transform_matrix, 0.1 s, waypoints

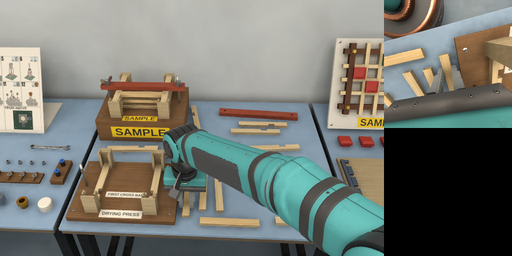R 444 196 16, 0 0 -100, 14 99 0, 19. Camera -200 213 802, 78 -5 -63, -8 -100 -2
matrix: -0.990 0.142 0.000 0.444 0.142 0.990 0.000 0.196 0.000 0.000 -1.000 0.016; gripper: 0.019

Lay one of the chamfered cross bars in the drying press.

matrix: -0.958 0.288 -0.001 0.447 0.288 0.958 0.000 0.206 0.001 0.000 -1.000 0.099; gripper: 0.011
